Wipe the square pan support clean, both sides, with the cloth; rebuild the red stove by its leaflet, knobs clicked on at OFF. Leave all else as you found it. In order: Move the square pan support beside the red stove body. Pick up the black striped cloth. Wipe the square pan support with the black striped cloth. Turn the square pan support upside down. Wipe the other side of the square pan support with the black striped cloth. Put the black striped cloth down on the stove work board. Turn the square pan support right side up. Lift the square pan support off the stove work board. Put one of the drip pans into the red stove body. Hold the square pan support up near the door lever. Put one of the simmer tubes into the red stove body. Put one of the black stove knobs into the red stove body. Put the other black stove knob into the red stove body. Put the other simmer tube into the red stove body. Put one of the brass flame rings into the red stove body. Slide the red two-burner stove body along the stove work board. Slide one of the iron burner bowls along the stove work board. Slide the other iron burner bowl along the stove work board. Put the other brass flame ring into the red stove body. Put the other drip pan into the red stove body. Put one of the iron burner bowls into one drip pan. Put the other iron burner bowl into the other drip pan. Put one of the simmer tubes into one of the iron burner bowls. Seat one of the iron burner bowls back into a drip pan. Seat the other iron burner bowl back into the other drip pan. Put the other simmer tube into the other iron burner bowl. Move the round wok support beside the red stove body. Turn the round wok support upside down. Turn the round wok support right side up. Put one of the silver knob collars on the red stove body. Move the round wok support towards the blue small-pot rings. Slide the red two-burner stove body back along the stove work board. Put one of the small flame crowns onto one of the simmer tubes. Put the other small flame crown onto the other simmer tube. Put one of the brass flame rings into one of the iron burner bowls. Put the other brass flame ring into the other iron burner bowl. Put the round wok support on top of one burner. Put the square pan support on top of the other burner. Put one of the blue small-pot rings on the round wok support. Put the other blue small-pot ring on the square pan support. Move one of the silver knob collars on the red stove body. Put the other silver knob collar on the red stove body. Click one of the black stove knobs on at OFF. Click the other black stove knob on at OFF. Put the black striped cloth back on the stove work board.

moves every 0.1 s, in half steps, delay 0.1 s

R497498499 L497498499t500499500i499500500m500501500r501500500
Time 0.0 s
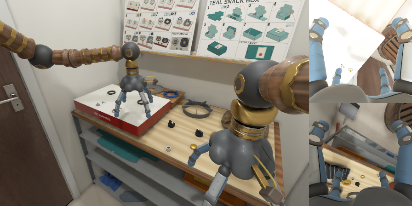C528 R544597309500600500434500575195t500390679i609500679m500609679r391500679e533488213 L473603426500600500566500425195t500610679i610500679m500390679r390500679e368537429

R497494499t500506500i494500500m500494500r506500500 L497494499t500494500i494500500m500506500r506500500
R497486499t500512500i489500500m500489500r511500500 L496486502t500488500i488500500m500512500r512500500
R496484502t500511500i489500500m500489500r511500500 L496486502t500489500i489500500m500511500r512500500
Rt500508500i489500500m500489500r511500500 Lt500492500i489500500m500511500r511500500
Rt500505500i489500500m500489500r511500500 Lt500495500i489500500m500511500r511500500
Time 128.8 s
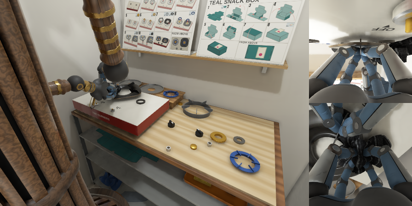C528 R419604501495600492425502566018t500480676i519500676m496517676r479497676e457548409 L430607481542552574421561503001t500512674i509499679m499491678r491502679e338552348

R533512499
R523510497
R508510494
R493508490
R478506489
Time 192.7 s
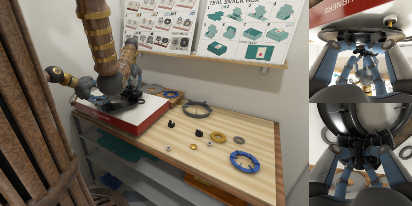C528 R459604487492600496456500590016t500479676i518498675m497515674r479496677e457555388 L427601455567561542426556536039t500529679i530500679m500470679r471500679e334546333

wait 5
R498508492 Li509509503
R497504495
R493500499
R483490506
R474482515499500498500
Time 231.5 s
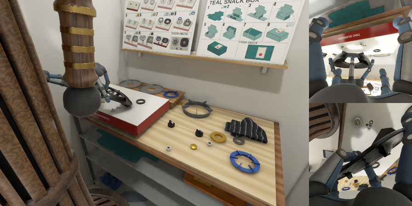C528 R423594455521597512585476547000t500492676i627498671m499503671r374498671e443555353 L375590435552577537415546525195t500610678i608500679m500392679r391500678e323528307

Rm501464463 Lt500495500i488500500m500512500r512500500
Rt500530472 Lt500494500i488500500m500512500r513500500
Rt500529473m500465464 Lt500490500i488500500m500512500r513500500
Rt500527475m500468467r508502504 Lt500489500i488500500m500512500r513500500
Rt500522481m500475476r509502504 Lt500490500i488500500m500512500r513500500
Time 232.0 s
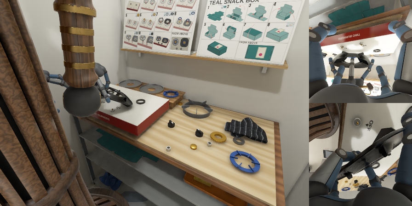C528 R423594455521597512585476547000t500491675i627498671m499503670r374498671e443555353 L375590435552577537415546525168t500599679i589500679m500411679r411500679e323528307

Rt500516486m501482483 Lt500491500i488500500m500512500r513500500
Rt500510491m500489490 Lt500491500i488500500m500512500r513500500
Rt500504496m500496497r509501504 Lt500490500i488500500m500512500r512500500
Rt500498500m500504503 Lt500489500i488500500m500512500r512500500
Rt500493503m501512507 Lt500489500i488500500m500512500r512500500
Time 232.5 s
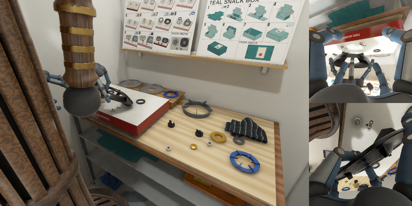C528 R423594455521597512585476547000t500490674i627499671m499504669r376499671e443555353 L375590435552577537415546525134t500583679i571500679m500429679r431500679e323528307

Rt500493503m501512506r503501502 Lt500490500i488500500m500512500r512500500
Rt500502499i495501503m500497498r499501501 Lt500489500i488500500m500512500r512500500
Rt500521488i501501499m500472480r497501500 Lt500488500i488500500m500512500r512500500
Rt500533475i501501500m500455459r500501501 Lt500488500i488500500m500512500r512500500
Rt500529478i496501502m501458461r506500503 Lt500488500i488500500m500512500r512500500
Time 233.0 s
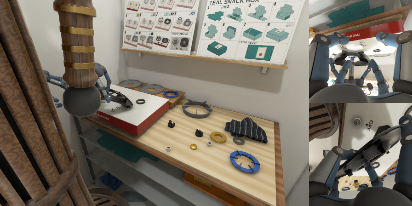C528 R423594455521597512585476547000t500491673i624499673m499510673r374500671e443555353 L375590435552577537415546525098t500565679i553500679m500447679r449500679e323528307

Ri493500504r508500504 Lt500488500i488500500m500512500r512500500
Rt500523484i492500504m501465471r509500505 Lt500488500i488500500m500512500r512500500
Rt500519487i491500504m501470477r508500504 Lt500488500i488500500m500512500r512500500
Rt500518487m501471478 Lt500488500i488500500m500512500r511500500
Rt500519486i491500504m501470477 Lt500488500i494500500m500506500r505500500
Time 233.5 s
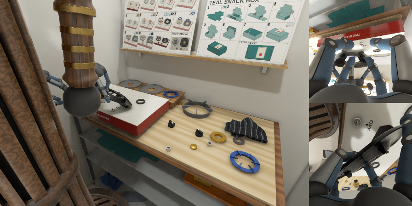C528 R423594455521597512585476547000t500494674i624500673m499507673r374499672e443555353 L375590435552577537415546525060t500545679i535500679m500465679r467500679e323528307

Ri492500504 Lt500488500i494500500m500506500r504500500
Rt500521486i493500504m501469476r507501504 Lt500488500
Rt500522484m501468474 Lt500492496i484500493m500516493r516500493
Rt500523483m501466472 Lt500499500i499500500m500501500r501500500
R504494500504500503500t500524482i492500504m501465471 Lt500499501i503500501m500497501
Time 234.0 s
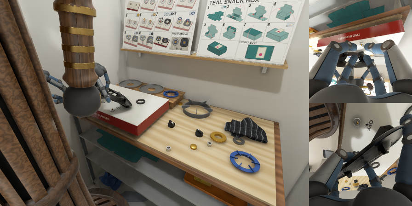C528 R423594455521597512585476547000t500494675i624500673m499507674r374500671e443555353 L375590435552577537415546525030t500527678i523500678m500477678r477500678e323528307

R511488499507502505500t500524481m501465469 Lr493500503
R518480500513504507500
R525472501519504511500t500525480m501464468
R536462500523506515500t500527479m501461465e495488437
R543456501529508517500t500530475m501458459e511486434
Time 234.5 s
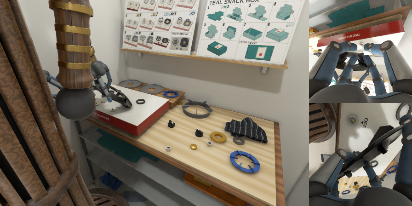C528 R426591455516597520587476543000t500494675i624499673m499507674r374500671e441554346 L375590435552577537415546525031t500526679i526500679m500474679r474500679e323528307

R546454501531508516500m501457458e518484430
R546454501531508516500m501457457e506478427
R543454501531508516500
R543456501531508516500
R544462502532508515500t500529475 L505498502497502499500
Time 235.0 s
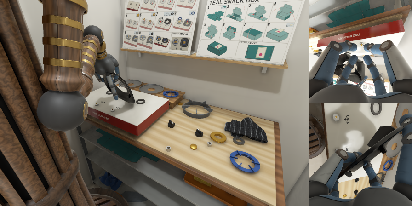C528 R438579457503590544594482530000t500495674i624499673m499507675r373499671e442549327 L375590435552577537415546525031t500526679i526500679m500474679r474500679e323528307

R544462502533508517500 L513496503495504496500
R543464501533508517500 L523494506491506491500
R543468501531508516500 L533492512485508488500
R544474502531508516500 L542488517480512483500
R545478504531508516500 L550486519479514481500
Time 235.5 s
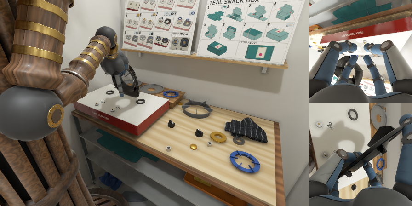C528 R449568458494573568598491519000t500495674i624499673m499507675r373499671e438540310 L380589436558576529419553525031t500526679i526500679m500474679r474500679e323533314

R544482502531510518500 L552486518477514481500
R543484501533510517500 L552486518477514481500
R543486501532508515500 L552486518477514481500
R543488501531508516500 L552488518477514481500
R537492501528508515500 L552488518476516479500
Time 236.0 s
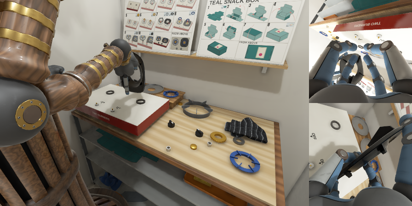C528 R461563460489549586599503511000t500495674i624499673m499507675r373499671e442533298 L395585440573568506433571521031t500526679i526500679m500474679r474500679e324546335

R532496502524506512500 L552486518478514480500
R522496500517504507500 L547488517479512481500
R513498500511504503500e538490487 L540490513483512484500
R506498499e523496493 L527492509487508488500
R499498498e507498496 L516496505492504493500
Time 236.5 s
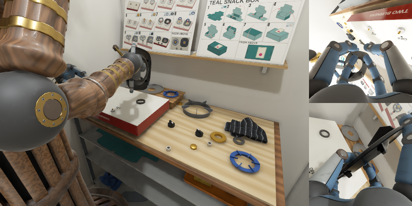C528 R469561460490532594599512507000t500495674i623499673m499507675r373499671e454529293 L409582444583553483449585513032t500526679i526500679m500474679r474500679e329553354

R496496497502500499500e499500498 L507498501
hold
R497498499502500499500
L499498498
R499498498502500499500 Lt500501500i501500500m500499500r499500500
